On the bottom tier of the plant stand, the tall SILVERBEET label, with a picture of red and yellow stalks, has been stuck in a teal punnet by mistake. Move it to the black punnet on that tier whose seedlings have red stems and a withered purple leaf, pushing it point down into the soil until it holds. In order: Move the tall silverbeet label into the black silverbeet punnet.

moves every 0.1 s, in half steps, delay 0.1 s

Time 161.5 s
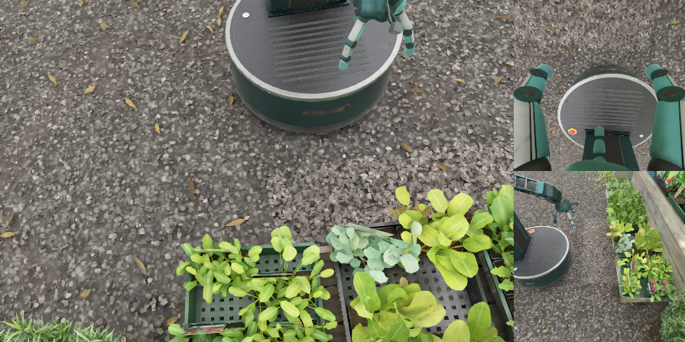C565 R549669407503600495406504533148t500416653i573542653m427542653e524585476

hold
R493498493499502503500
R480494480497504507500
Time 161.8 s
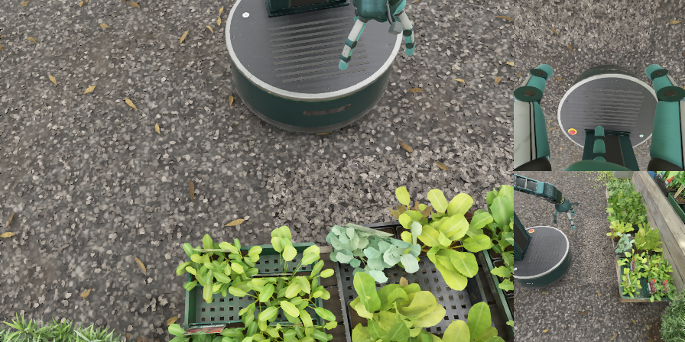C565 R549669407502600495406503533148t500416653i573542653m427542653e524586475

R462488463495506510500
R447484446492508514500
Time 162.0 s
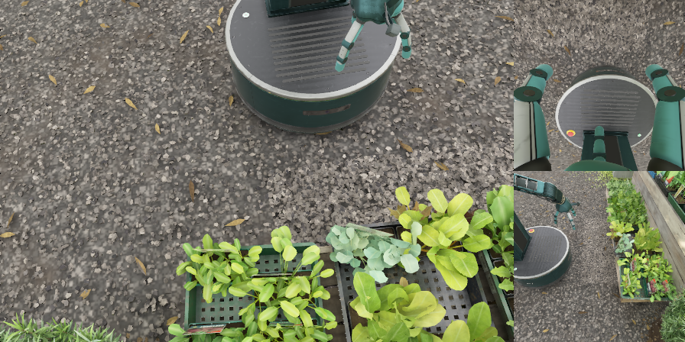C565 R545668403498600493406501535148t500416653i573542653m427542653e525586474

R436480437491508520500
R430478431491510523500
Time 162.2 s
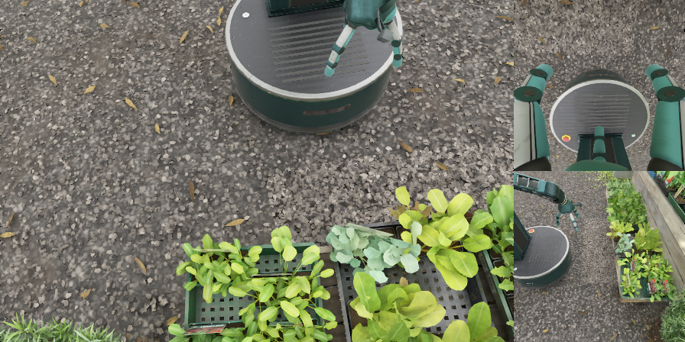C565 R538666396491599490408496538148t500416653i573542653m427542653e526587471

R427478430489512524500
R426478429488512522500
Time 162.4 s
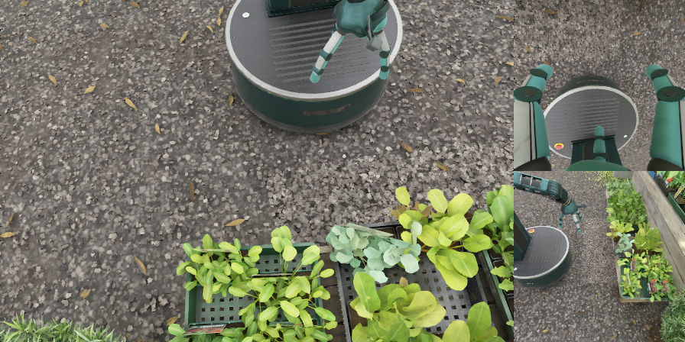C565 R529663388482598487410489543148t500416653i573542653m427542653e527587467

R426480429489512524500
R429480429489512524500
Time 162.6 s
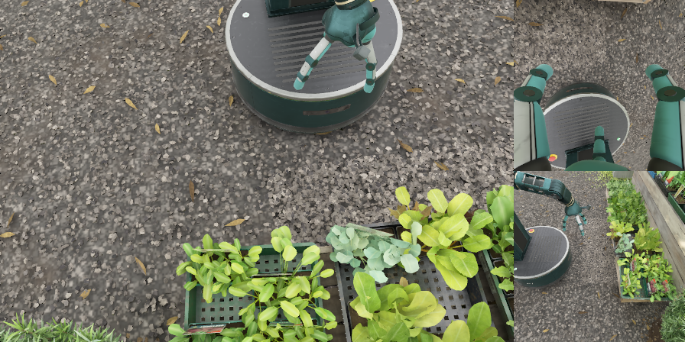C565 R521661380474595484413484547148t500416653i573542653m427542653e527588462

R429478429489512524500
R426478429489512524500
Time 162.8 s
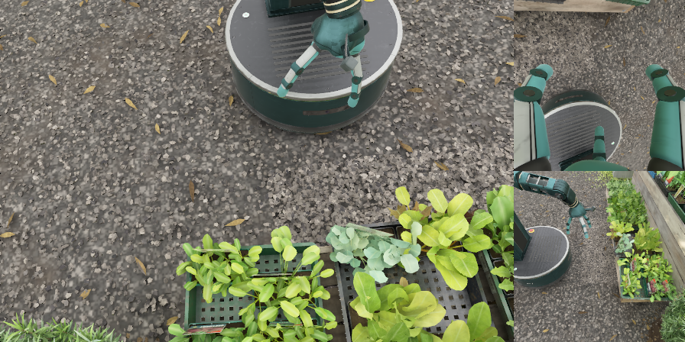C565 R513658372465592482417479552148t500416653i573542653m427542653e526588456

R428478427488512522500
R429478429488510522500
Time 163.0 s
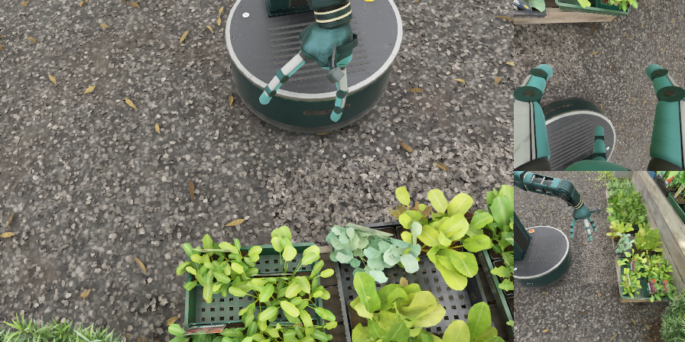C565 R504656364457588480422474557148t500416653i573542653m427542653e525588450

R429478429489510524500
R428480427489512524500
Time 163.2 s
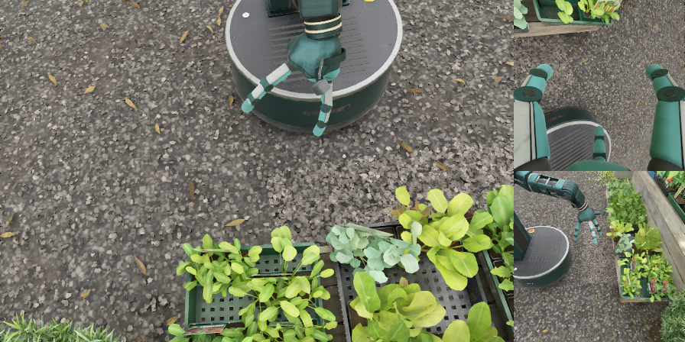C565 R496654357448583478426470561148t500416653i573542653m427542653e524587444

R428480427490512521500
R426478429490512521500
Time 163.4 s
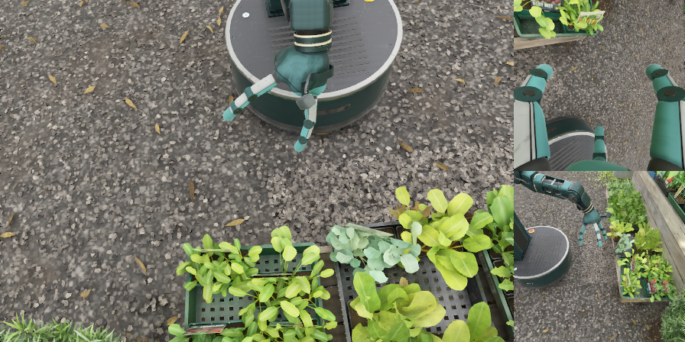C565 R488651349441577478432467565148t500416653i573542653m427542653e522585436

R430480431490510521500
R438482435491510520500
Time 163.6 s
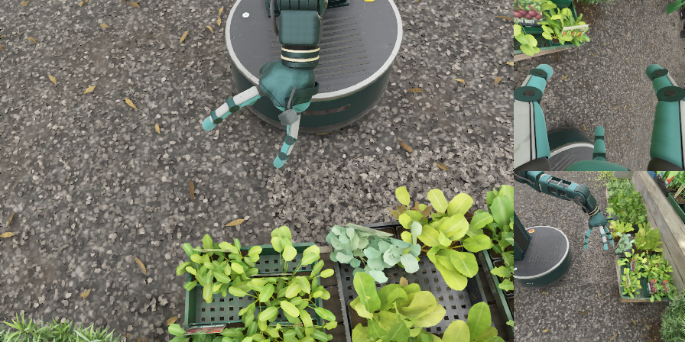C565 R480649341434572478437464569148t500416653i573542653m427542653e520583428

R449484450492508517500
R464488466493504512500
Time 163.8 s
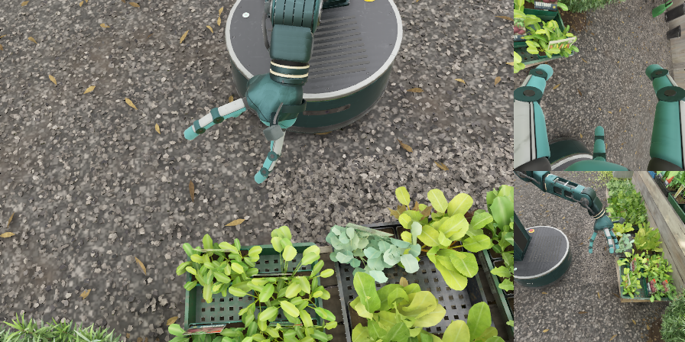C565 R474647335429566478442462572148t500416653i573542653m427542653e519580421

R480494480
hold
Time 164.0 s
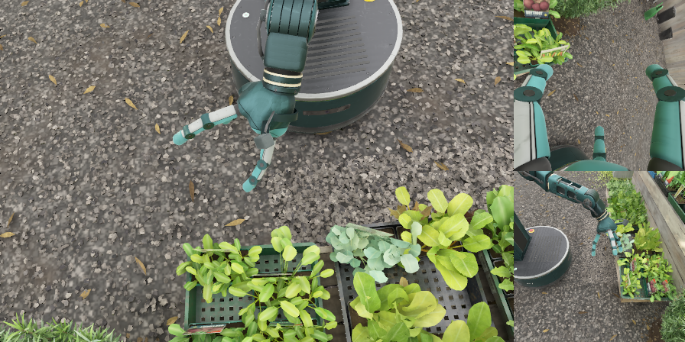C565 R471646333427564477444462573148t500416653i573542653m427542653e518579419

R500500500500500500500
hold
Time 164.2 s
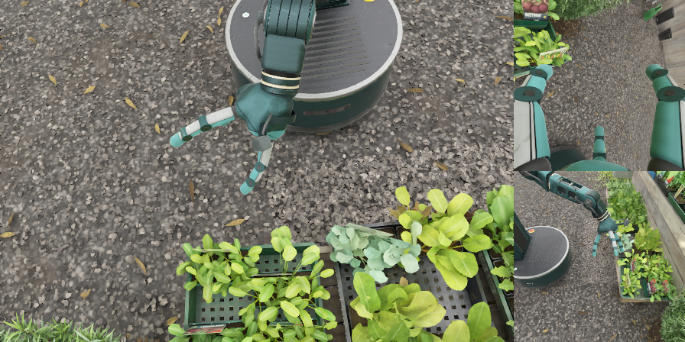C565 R471646333427564478444462573148t500416653i573542653m427542653e517579419

hold
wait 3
Re502512503
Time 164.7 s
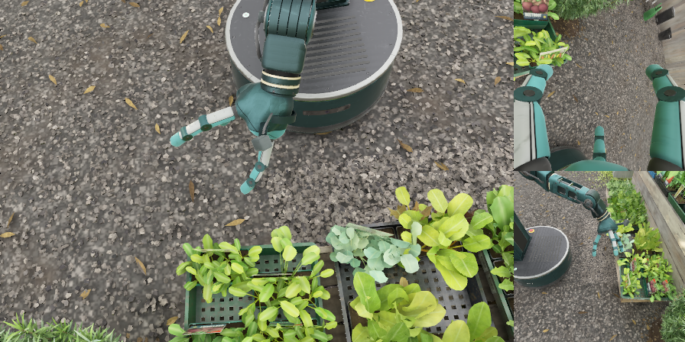C565 R471646333427564478444462573148t500416653i573542653m427542653e518579419

hold
R500498500e502518506
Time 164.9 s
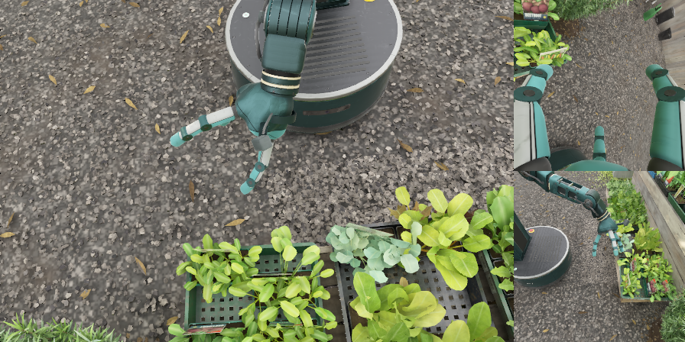C565 R471646333427565478444462573148t500416653i573542653m427542653e518581419

Re502520506
Re502524506
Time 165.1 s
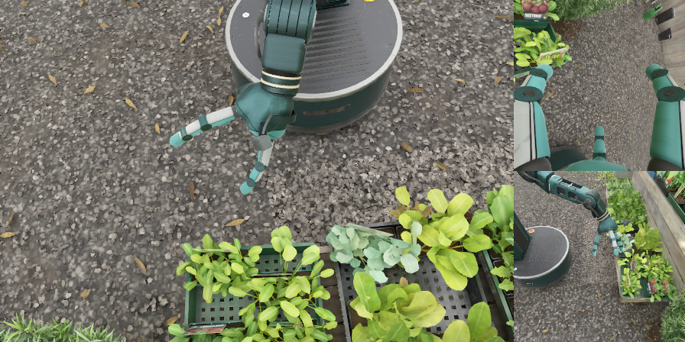C565 R471646333427565477444462573148t500416653i573542653m427542653e518583420

Re502524506
Re502526506
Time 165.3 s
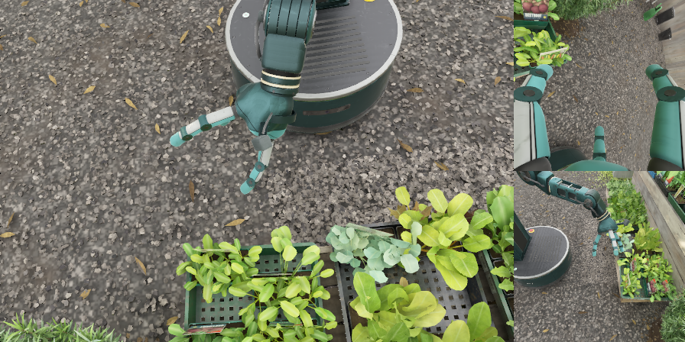C565 R471646333427564477444462573148t500416653i573542653m427542653e518585421

Re502528506
Re502530506
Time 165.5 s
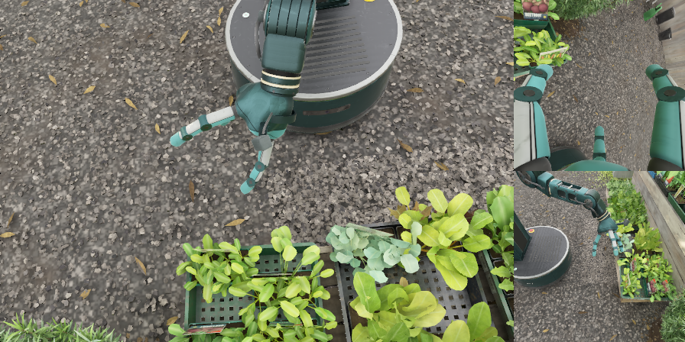C565 R471646333427564477444462573148t500416653i573542653m427542653e518588421

Re502532503
Re502534503
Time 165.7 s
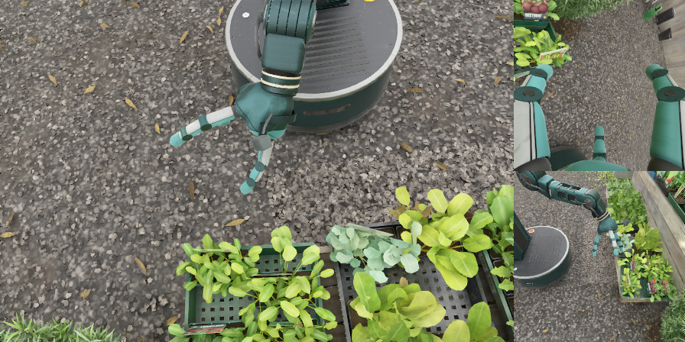C565 R471646332427564477444462573148t500416653i573542653m427542653e518592422

Re502536503
Re501536502
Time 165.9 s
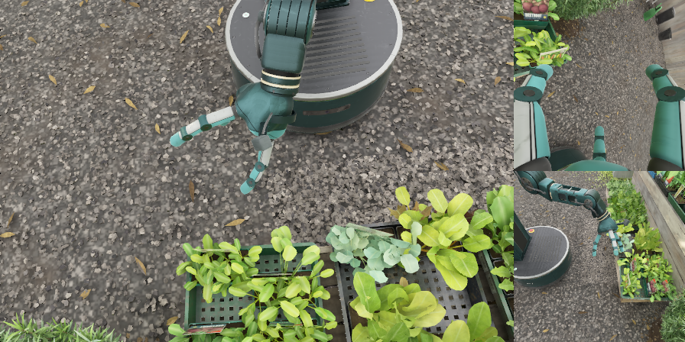C565 R471646333427565477444462573148t500416653i573542653m427542653e518596422

Re501538502
Re500540500
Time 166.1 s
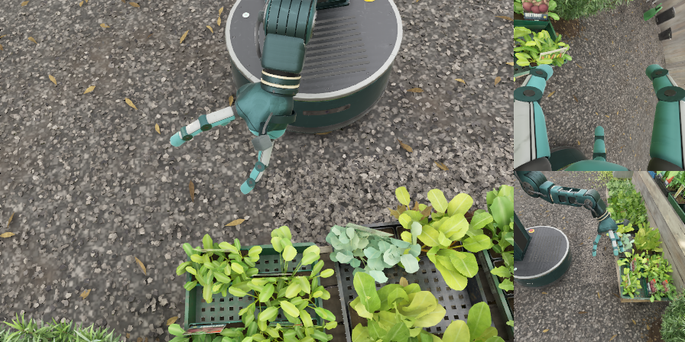C565 R471646333427565477443462573148t500416653i573542653m427542653e518600423

Re502540499
Re501538497
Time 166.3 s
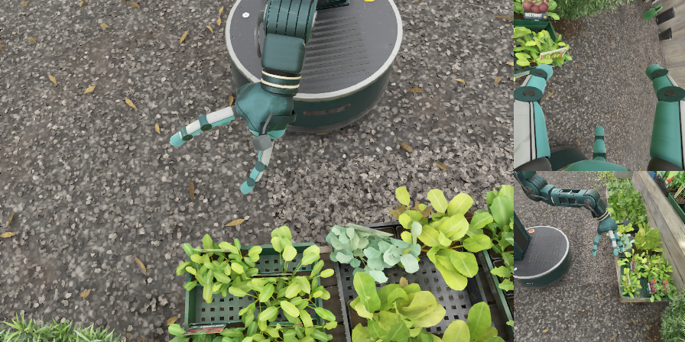C565 R471646333427565477443462573148t500416653i573542653m427542653e518604423

Re500538496
Re500538496
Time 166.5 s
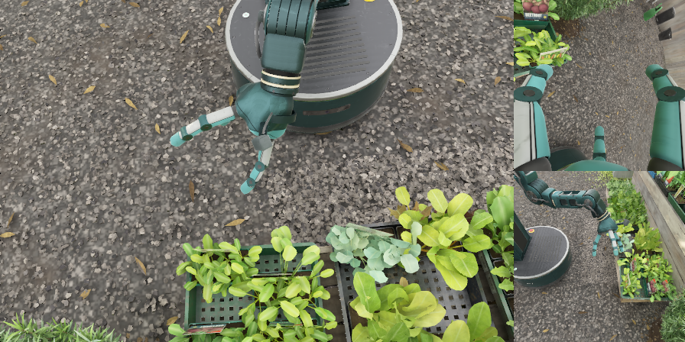C565 R471646333427565477443462573148t500416653i573542653m427542653e518608422

Re498538494
Re500538493
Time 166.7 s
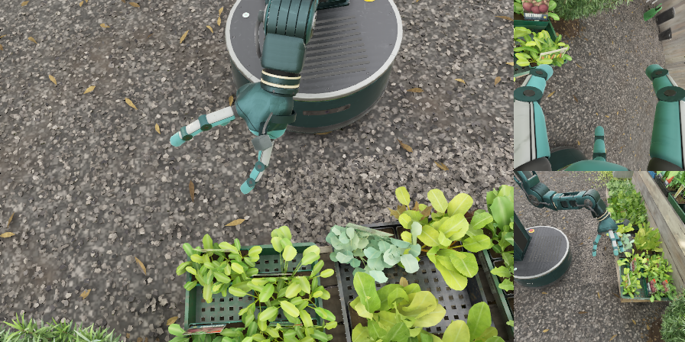C565 R471646332427565477443462573148t500416653i573542653m427542653e518613422

Re499536491
Re499536491
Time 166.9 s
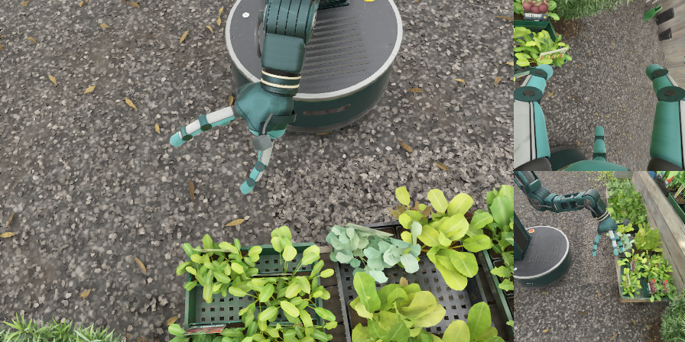C565 R471646332427564477443462573148t500416653i573542653m427542653e518617421

Re498536489
Re497536488
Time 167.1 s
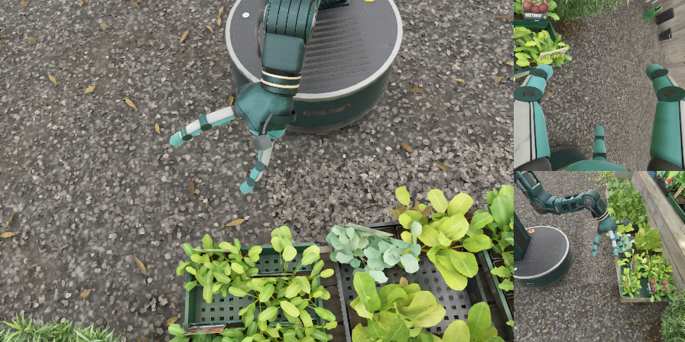C565 R471646333427564477443462573148t500416653i573542653m427542653e518621420

Re499536487
Re499536487
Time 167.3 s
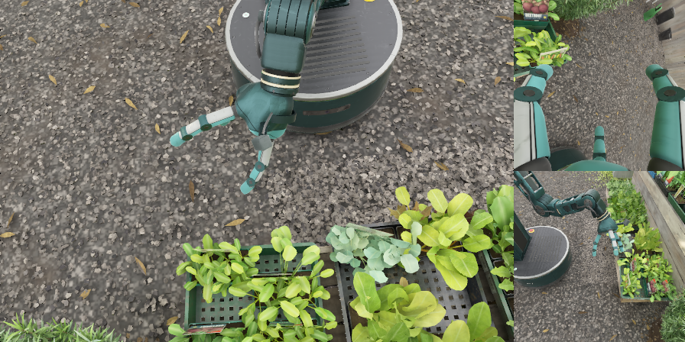C565 R471646332427564477443462573148t500416653i573542653m427542653e518625419

Re498534485
Re498532485
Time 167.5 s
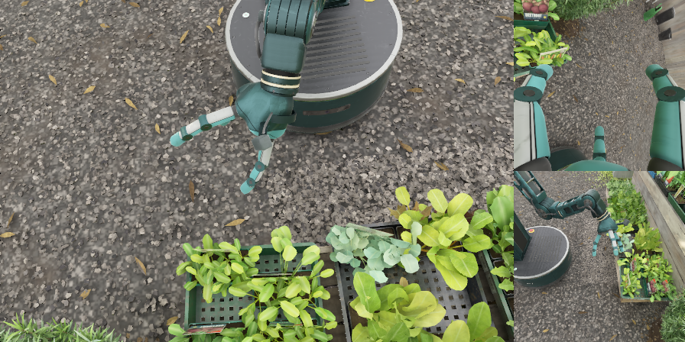C565 R471646332427564477443462573148t500416653i573542653m427542653e517628417

R500500500500502500500e498532485
Re496532483
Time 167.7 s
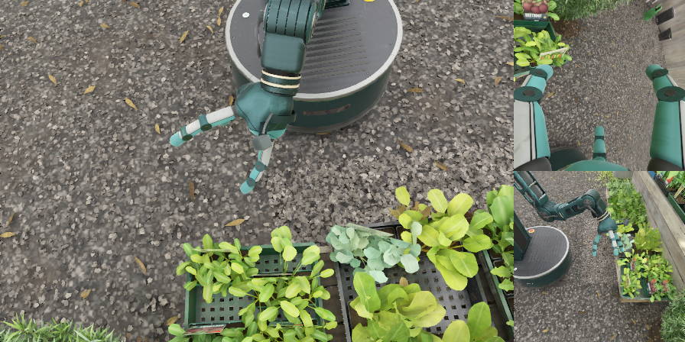C565 R471646333427564477444462573148t500416653i573542653m427542653e517632416

Re495532482
Re495532482
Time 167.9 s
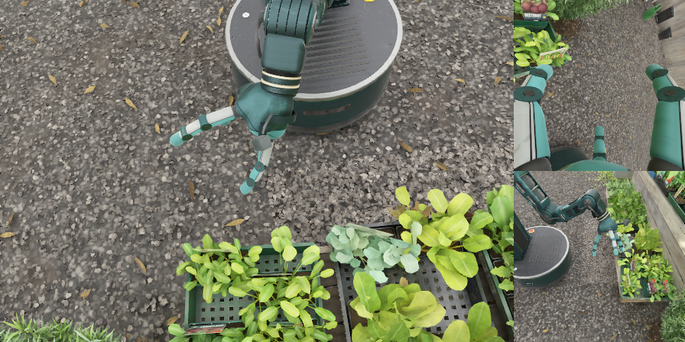C565 R471646333427564478444462574148t500416653i573542653m427542653e516635414

Re495530482
Re495528482
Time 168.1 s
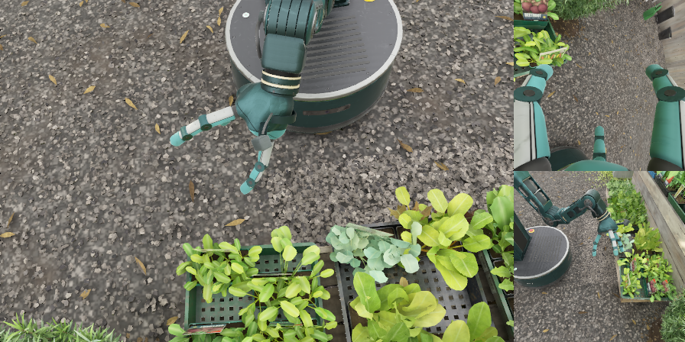C565 R471646333427564478444462574148t500416653i573542653m427542653e516639412

Re495528482
Re496528479
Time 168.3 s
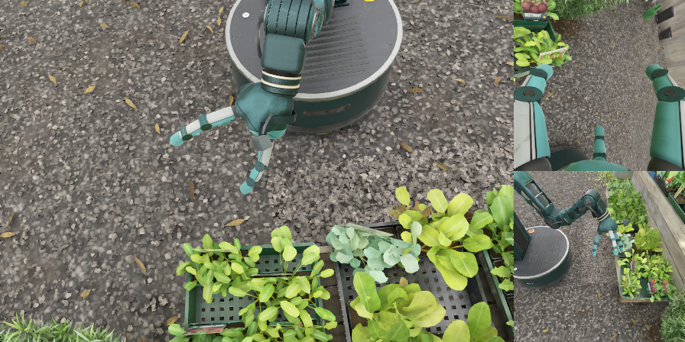C565 R471646333427564478444462574148t500416653i573542653m427542653e516642410

Re496528479
Re496526479
